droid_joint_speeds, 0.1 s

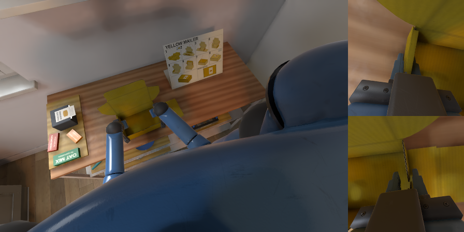R joints -18 -1 91 -7 -64 16, 508 -100 51, 45 3 -89, 7 -100 0, 30. L joints -13 0 84 -8 -57 16, 523 138 24, 47 0 -88, 1 -100 0, 14. Torso joints 769. Base. Camera 84 -26 892, 37 -18 -91, -43 -90 0

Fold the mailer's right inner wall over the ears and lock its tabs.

[0.14, -0.18, 0.95, 0.23, -0.74, -0.30, 1.00, 0.00, 0.00, 0.01, 0.00, 0.00, 0.00, 0.88, 0.000, 0.000, 0.000, 0.00]
